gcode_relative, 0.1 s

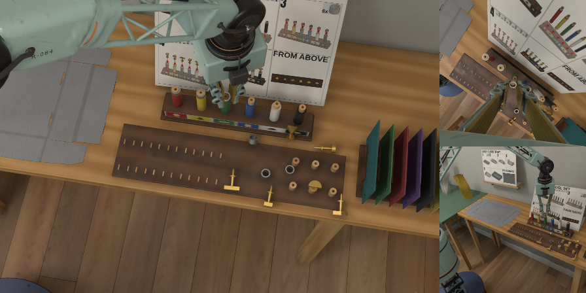R 731 -504 154, 1 2 -100, 62 -79 -1, 20. Base. Camera 216 -661 1278, 33 11 -94, 31 -95 0

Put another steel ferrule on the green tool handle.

G91 G1 X2.5 Y-0.3 Z-3.8 A0.0 B0.0 C0.0 S0.0
